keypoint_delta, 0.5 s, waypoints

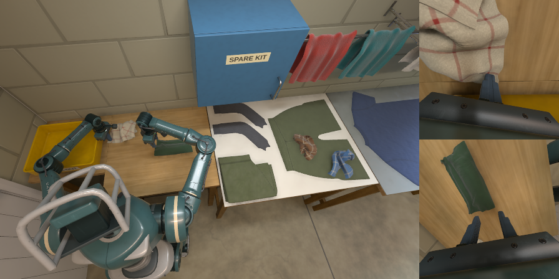R -280 916 494, -1 100 0, -8 0 -100, 40. L -617 1066 592, -1 100 -1, -9 -1 -100, 0. Base. Camera 1080, 2 87 49, 100 -2 0

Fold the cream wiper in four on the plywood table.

R500500500 L499491500502500466499501532 B500500500
